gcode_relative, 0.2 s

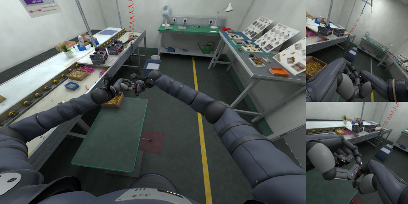R 601 168 267, -21 37 -90, 91 42 -4, 0, tips 15 39 124, 17 55 125, 7 44 66, -9 40 58, -21 40 53. L 605 173 340, 43 -79 -44, -88 -48 0, 0, tips 18 -36 107, 19 -53 108, 7 -44 67, -10 -42 60, -21 -40 54. Base. Head 6 49. Camera 128 8 744, 66 7 -75, 10 -100 0

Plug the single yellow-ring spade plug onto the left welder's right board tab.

T1 M100 (middle) 0.0 0.1 -1.5
T2 G91 G1 X0.0 Y0.0 Z0.0 A0.0 B0.0 C0.0 S3.2
T2 M100 (thumb) 0.0 3.1 0.2
T2 M100 (index) -1.0 -4.1 0.2
